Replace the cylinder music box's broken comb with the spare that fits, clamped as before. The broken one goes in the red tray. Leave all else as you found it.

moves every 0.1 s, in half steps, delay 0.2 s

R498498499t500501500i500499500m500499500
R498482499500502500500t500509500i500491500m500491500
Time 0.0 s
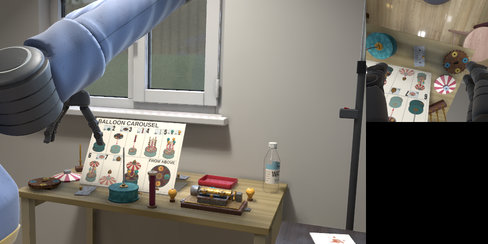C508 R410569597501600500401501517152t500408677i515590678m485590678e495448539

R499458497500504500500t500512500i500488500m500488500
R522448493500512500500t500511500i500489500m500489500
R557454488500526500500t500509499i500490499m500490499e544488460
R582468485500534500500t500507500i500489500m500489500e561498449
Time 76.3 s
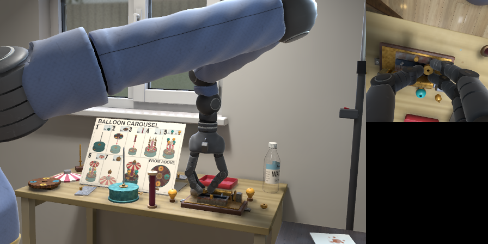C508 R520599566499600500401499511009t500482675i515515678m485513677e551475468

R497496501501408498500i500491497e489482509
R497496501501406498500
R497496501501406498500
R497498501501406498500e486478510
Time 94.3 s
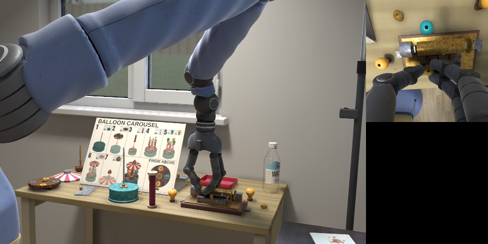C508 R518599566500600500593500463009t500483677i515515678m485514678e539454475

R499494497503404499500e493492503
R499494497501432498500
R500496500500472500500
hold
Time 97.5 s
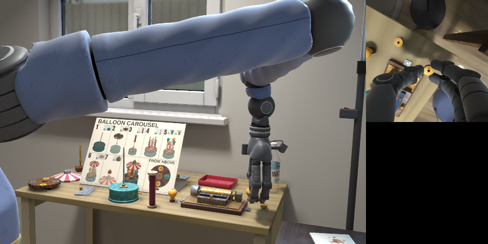C508 R556600548499600500503500400010t500483677i515516678m485515678e560483443

R496526499500528500500
R497520498500512500500
R498512499
R498506499e499502504
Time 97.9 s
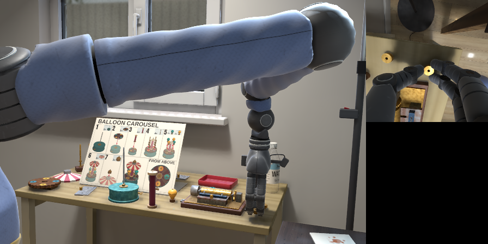C508 R556608548500600500474500403010t500483677i515516678m485515678e561489444

hold
hold
hold
R498498499t500503499i500497499m500497499
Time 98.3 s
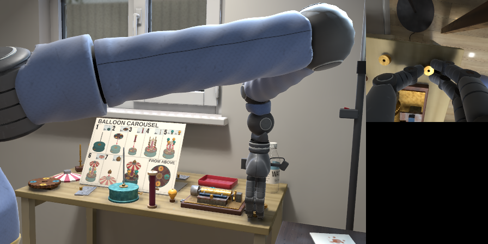C508 R556611548500600500473500404010t500483677i515516678m485515678e561489445

Rt500501500i500499500m500499500
Rt500499500i500501500m500501500
Rt500498500i500502500m500502500
Rt500496500i500503500m500504500
Rt500495500i500504500m500505500
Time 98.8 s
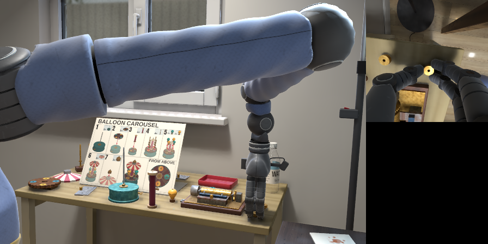C508 R556610548500600500473500404011t500482677i515517678m485515678e561489445

Ri500504500m500505500
Rt500496500i500504500m500504500
Rm500503500
R497490501i500503500m500503500
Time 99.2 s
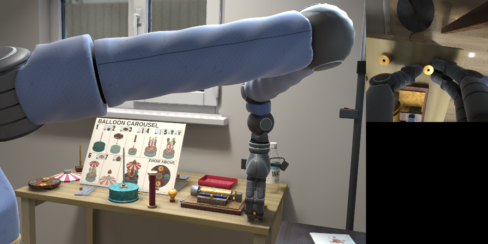C508 R556611548500600500473500404018t500479676i515520678m485519678e561489445

R497482501
R498472499i500499500m500501500
R498468499t500501500
R498470499m500499500
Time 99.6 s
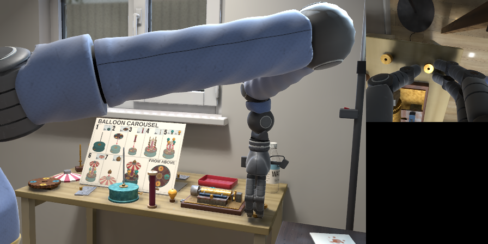C508 R556608548500600500473500404024t500476676i515523678m485522678e561489444

R498478499
R498486499
hold
hold
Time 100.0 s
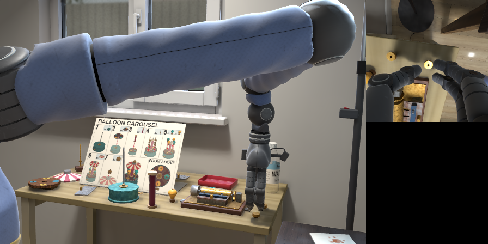C508 R556603548500600500473500404022t500477676i515522678m485522678e561487443

hold
Rt500496502i500503502m500503502
Rt500480506i500520505m500520505
Rt500458507i500543506m500544506
Rt500441500i500554501m500554501
Rt500453495i500550495m500550495
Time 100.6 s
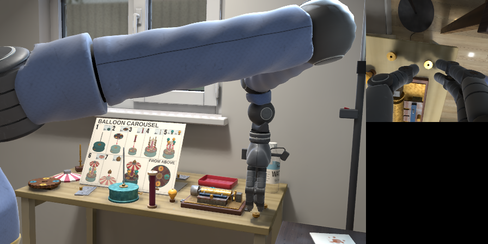C508 R557603548500600500473500404043t500467681i515532681m485532682e561486443

Rt500469493i500532493m500531493
Rt500485495
Ri500506498m500506498
Rt500498499
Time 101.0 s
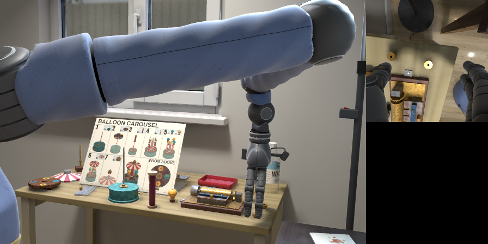C508 R557603548500600500473500404152t500412678i515587679m485587679e561486443

R497486501500504500500t500509500i500491500m500492500
R497468501500506500500t500513500i500487500m500488500
R497462498500514500500t500512500i500488500m500489500
R497470498499528502500t500509499i500489499m500490499e498492503
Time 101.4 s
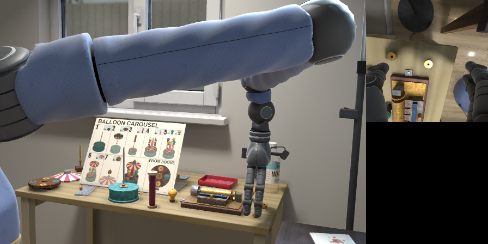C508 R556602548500600500471500404150t500413677i515585678m485585679e561486443

R497482501497536501500t500507500i500488500m500489500
R496484502497536501500t500506500i500488500m500489500
R493484503499536502500t500506500i500487500m500488500
R492486502499536502500t500507500i500488500m500488500
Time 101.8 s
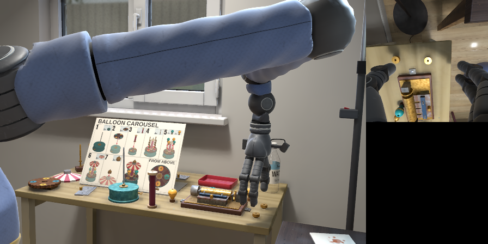C508 R556596548499600499451499413123t500425677i515570678m485571678e560484443

R491488503497536501500t500507500i500488500m500489500
R489488505497538501500t500508500i500488500m500488500e493482514
R487490505499538502500t500509500i500488498m500488500e490472515
R487488505499536502500t500509500i500488493m500488497
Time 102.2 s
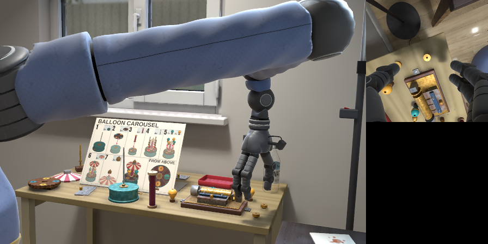C508 R555594549498600498428497430101t500433677i515555678m485558678e560485444

R488492504499536502500t500510500i500488487m500488491
R488492504499536502500t500510499i500487484m500488485
R487494505499536502500t500509500i500489489m500488485
R486494507501536503500t500511493i500490494m500490490
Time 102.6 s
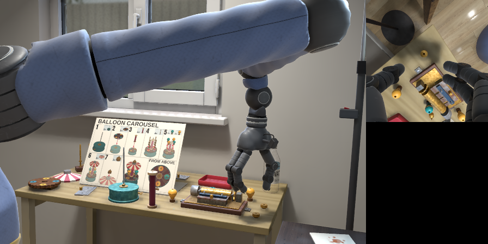C508 R553593550497600498411496454074t500444677i515539669m485542673e559481446

R487494505501536503500t500512488i500491499m500490496e501506503
R488492504499536502500t500512485i500487500m500491499
R487492505499536502500t500512488i500489500m500487500
R487496505501538503500t500510493i500494500m500489500
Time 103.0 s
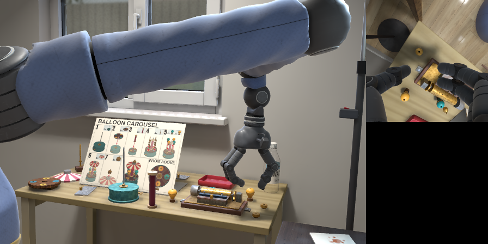C508 R550592551495600499402495480047t500459668i515527660m485529660e559482446

R487496505501536503500t500508497i500496500m500495500
R485496504499536502500t500506499m500497499e498490503
R484496506500536500500t500505500i500498500e494478506
R486494507502536501500t500507500e498492499
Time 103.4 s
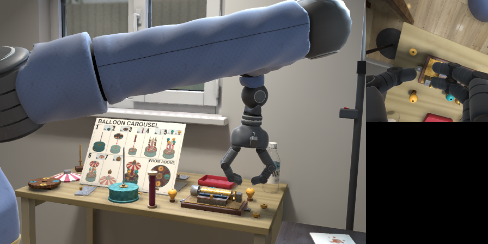C508 R547592553493600500401493509025t500470659i515518661m485518660e560484446

R487496505501538503500t500506500m500499500e502508497
R488498504501538503500t500506500
R488498504501536503500t500501499i500500499
R487496505502536501500t500503498i500497498m500497499
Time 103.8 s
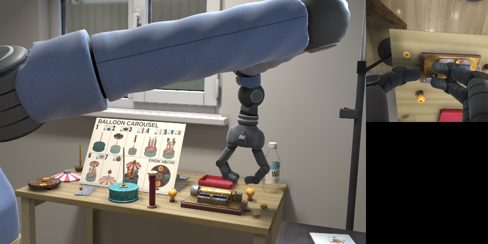C508 R545591554493600502406492534018t500477659i515517661m485517660e559481446

R485496504502536501500t500503500i500500499m500499500
R485496504501536503500t500503499i500498499m500498499
R487496505502536501500t500506497i500496498m500496498e502508501
R487498505502536501500t500500501i500501501m500501501e501504498
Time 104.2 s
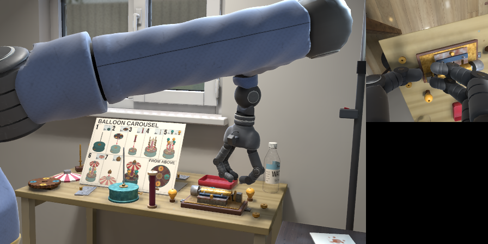C508 R542591556493600506422491562012t500481658i515515659m485516660e560484445

R484496506502536501500m500502501
R484496506502536501500
R487496505502538501500
R487496505502538501500
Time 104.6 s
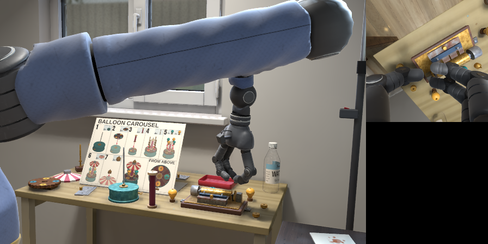C508 R539591557494599508442490581011t500482658i515516660m485516660e560484445

R485496504502536501500
R486496507502536501500e502504501
R484498506502536501500e501502503
R484498506502536501500e502506501
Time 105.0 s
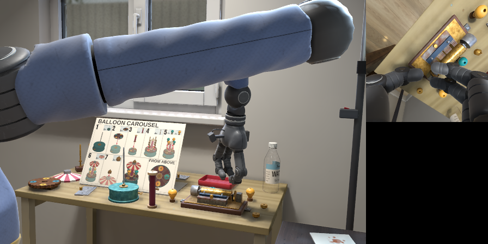C508 R537591558496599511465489593012t500482659i515516660m485517660e561486445

R487498505502538501500e500508507
R487496505502536501500
R485496504503536499500
R485496504503536499500
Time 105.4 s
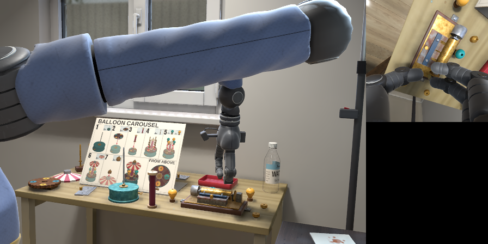C508 R534591560499599513496487599012t500482659i515516660m485517660e560486446

R484496506503538499500e498500511
R486498507500536500500e491480520
R488496504500528500500e491472513
hold
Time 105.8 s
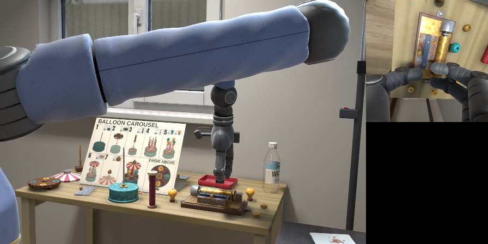C508 R531591562504599514524485596012t500482659i515516660m485517660e560486448

hold
R498498499500500500500
hold
hold
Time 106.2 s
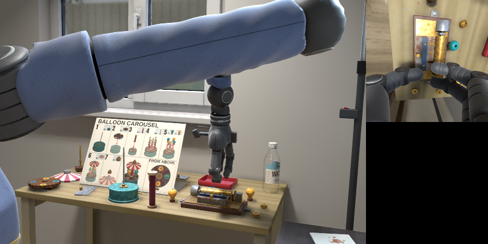C508 R531591562505599514533485593012t500482659i515516660m485517660e559482450

hold
R497518501
R496538499
R497544501
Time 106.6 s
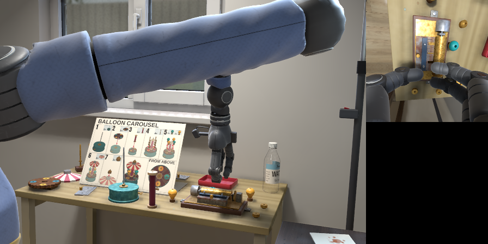C508 R530592562505599514533485593012t500482659i515516660m485517660e559482450

R498540499e504520505
R497530498e502514504
R496520499
R498512499
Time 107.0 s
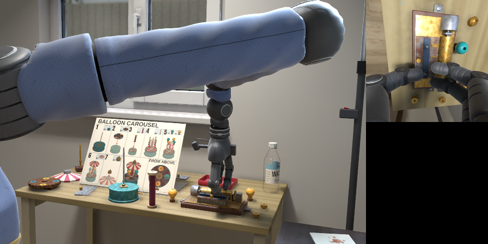C508 R530601562505599513533486593012t500482659i515516660m485517660e559487452

R498508499
R498502499
hold
hold
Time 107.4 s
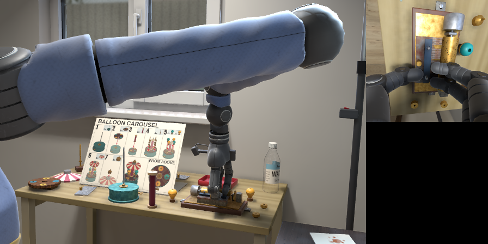C508 R530605562505599514533485593012t500482659i515516660m485517660e559488452

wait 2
Rt500506500i500495500m500495500
hold
Ri500495500m500495500
Rt500500499i500498500m500495500
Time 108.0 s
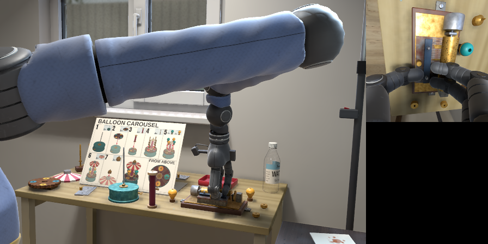C508 R530605562505599514533485593008t500484659i515514660m485515660e560488452

Rt500502497i500497498m500498498
Rt500505496i500495497m500496497
Rt500509495i500494496m500495496
hold
Rm500494497
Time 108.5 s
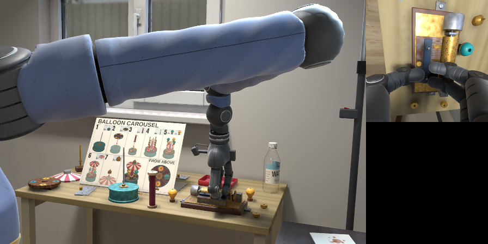C508 R530605562505599514533485593006t500484659i515512660m485513660e560488452

hold
hold
R498492499
R498486499
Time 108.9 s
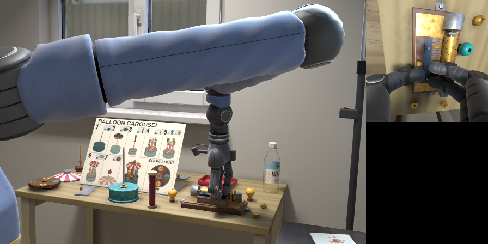C508 R530605562505599514533485593005t500485659i515513660m485513660e560488452

R498480499
R498476499
R498474499
R497474501
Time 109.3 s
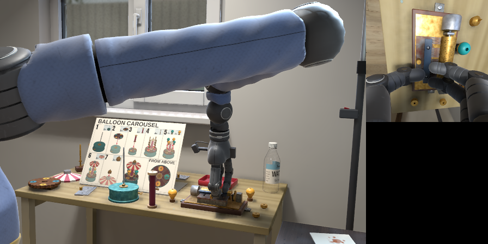C508 R530602562505599514533485593005t500485659i515513660m485513660e559488452

R497482501
hold
hold
hold
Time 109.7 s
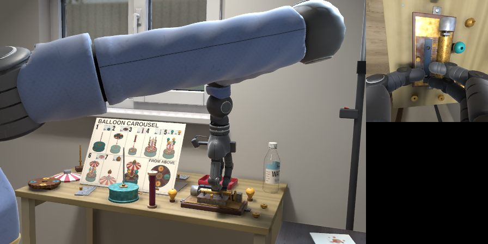C508 R530598562505599514533485593005t500485659i515513660m485513660e559486451

R502482511
R510470528e491484520
R521474555e484484545
R530486578497500501500e479492568
R536496587e474502581
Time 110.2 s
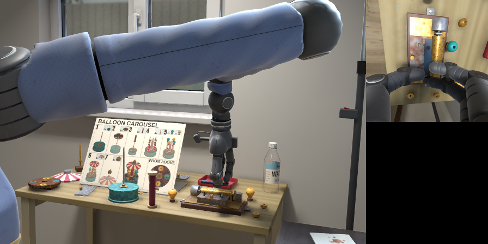C508 R532595567505599514533485593005t500485659i515513660m485513660e558484453

R536500589497500501500e472506580
R535514584e470512584
R531532576498500499500
R520550549
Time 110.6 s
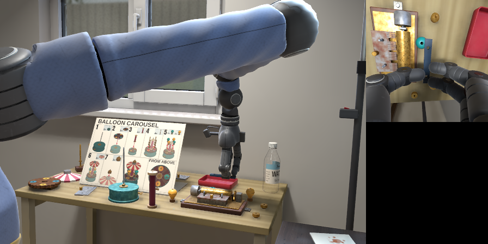C508 R541595586503599511533489594005t500485659i515513660m485513660e553483470

R509562523
R504554505501500498500
R499540502500500500500e497524515
R497528501
